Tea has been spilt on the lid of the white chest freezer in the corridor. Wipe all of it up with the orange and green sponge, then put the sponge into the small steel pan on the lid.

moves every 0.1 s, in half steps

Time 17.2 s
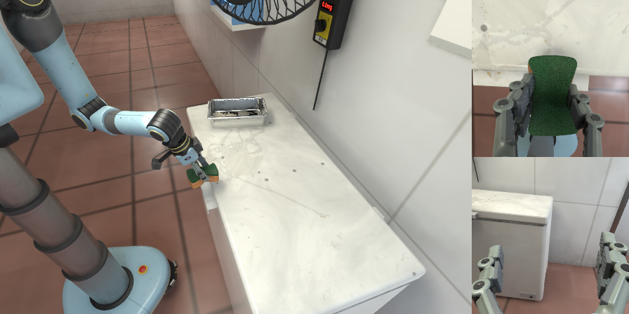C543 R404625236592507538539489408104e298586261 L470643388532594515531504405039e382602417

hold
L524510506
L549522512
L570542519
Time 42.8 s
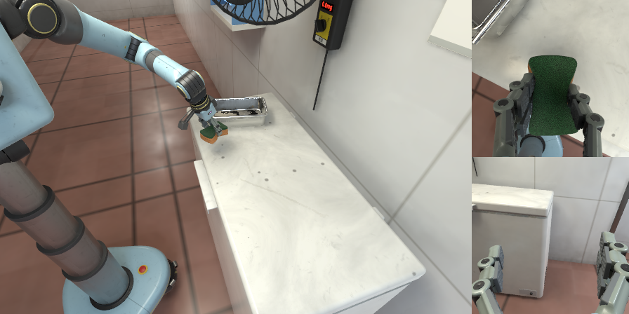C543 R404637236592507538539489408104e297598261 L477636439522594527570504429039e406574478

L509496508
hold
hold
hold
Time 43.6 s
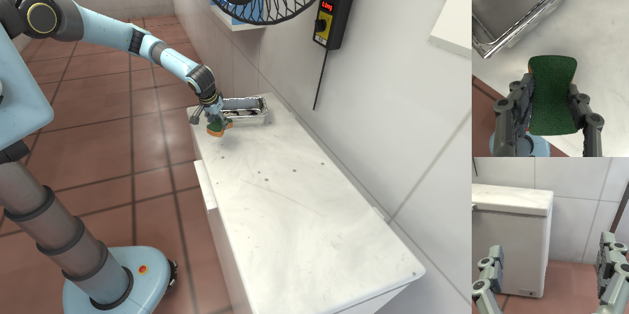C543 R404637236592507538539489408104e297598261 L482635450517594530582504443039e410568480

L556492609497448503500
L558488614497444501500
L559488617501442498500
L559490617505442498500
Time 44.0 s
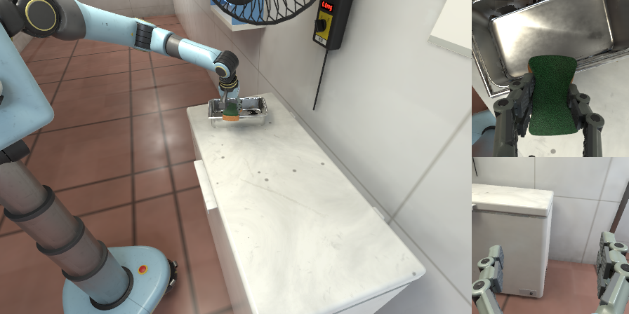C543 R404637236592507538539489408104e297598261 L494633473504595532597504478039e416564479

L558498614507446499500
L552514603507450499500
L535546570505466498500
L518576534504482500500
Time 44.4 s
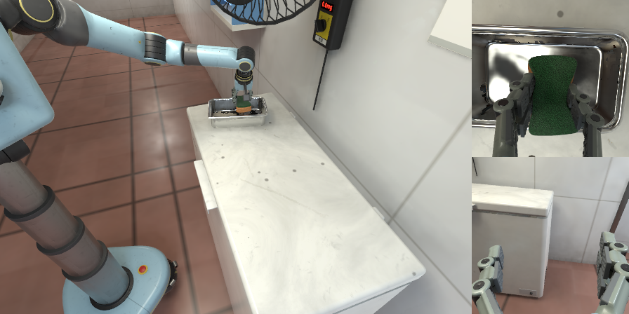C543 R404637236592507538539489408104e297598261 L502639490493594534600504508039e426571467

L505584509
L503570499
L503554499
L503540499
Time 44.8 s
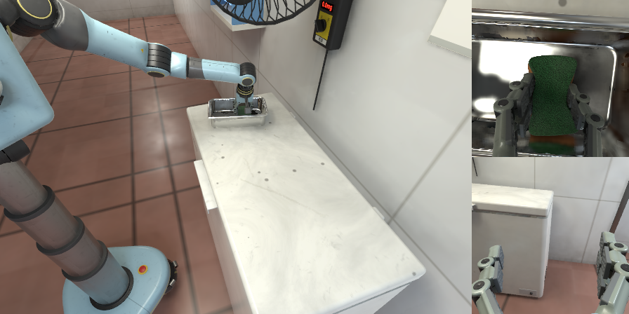C543 R404637236592507538539489408104e297598261 L502652491492593535599505509039e431577458

L501524498
hold
hold
hold
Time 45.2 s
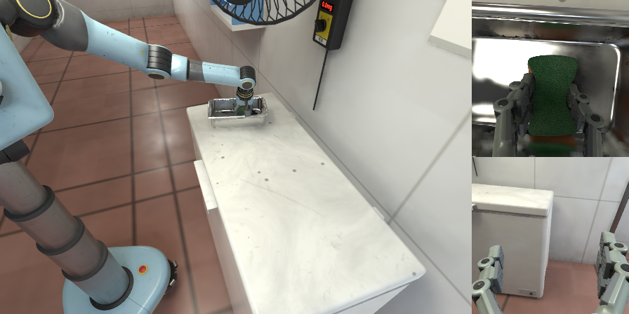C543 R404637236592507538539489408104e297598261 L502654490493593535600504508039e431578456

L500500500500500500539
hold
hold
hold
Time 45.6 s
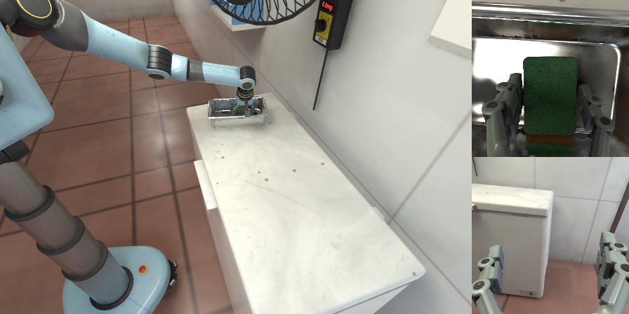C543 R404637236592507538539489408104e297598261 L502654490493593535600504509074e431578456

hold
hold
L500498500
L498486499
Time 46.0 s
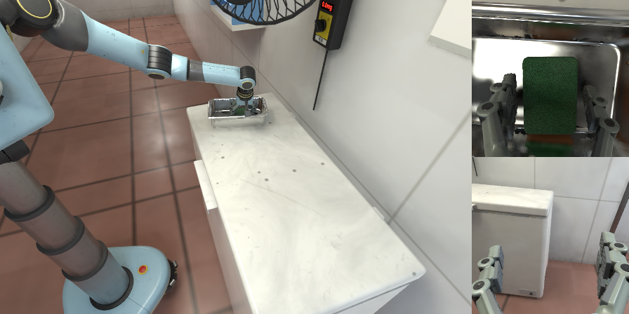C543 R404637236592507538539489408104e297598261 L502654490493593535600504508078e431578456

L498468499
L498444499
L498424499
L497414486
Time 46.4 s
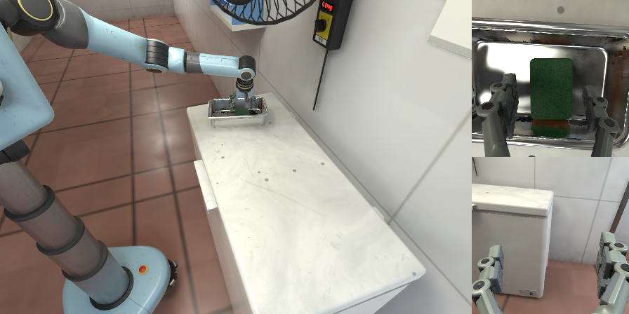C543 R404637236592507538539489408104e297598261 L502642490493593536600504508078e428575462

L494416469
L490436441
L486460420
L487478409
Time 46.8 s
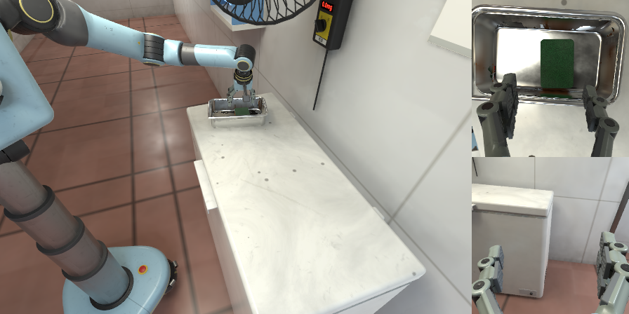C543 R404637236592507538539489408104e297598261 L501631478494593536600504508078e426572467

L487486414
L492490433
L494494454
L497496477
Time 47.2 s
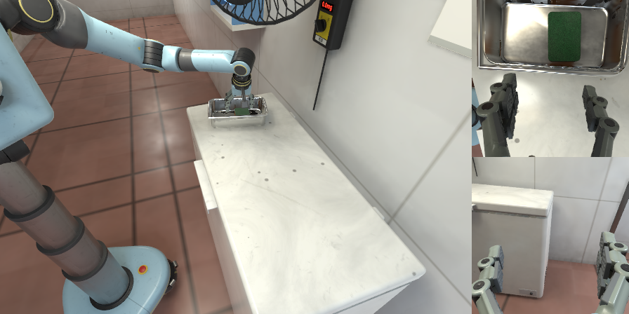C543 R404637236592507538539489408104e297598261 L499629466493593536600504508078e426576464

L498498490498500499500
hold
hold
hold
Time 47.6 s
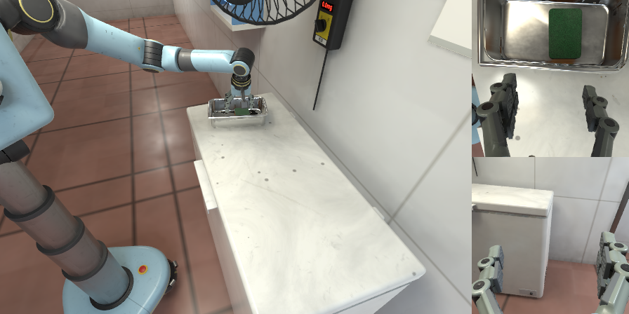C543 R404637236592507538539489408104e297598261 L499629465494593535600504508078e425576464

hold
hold
hold
hold
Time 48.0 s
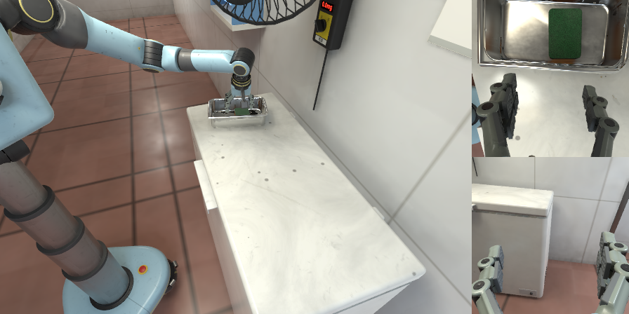C543 R404637236592507538539489408104e297598261 L499629465494594535600504508078e425576464

hold
hold
hold
hold
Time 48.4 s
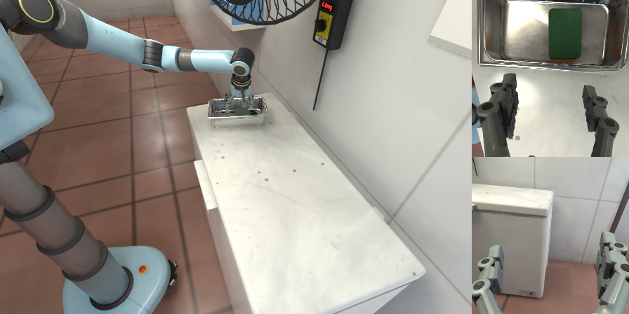C543 R404637236592507538539489408104e297598261 L499629465494593535600504508078e425576464

hold
hold
hold
hold
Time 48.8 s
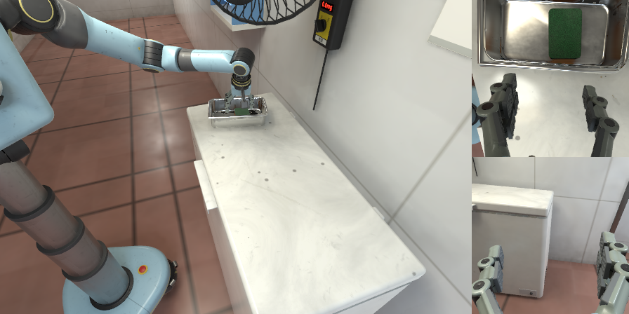C543 R404637236592507538539489408104e297598261 L499629465494593535600504508078e425576464

done
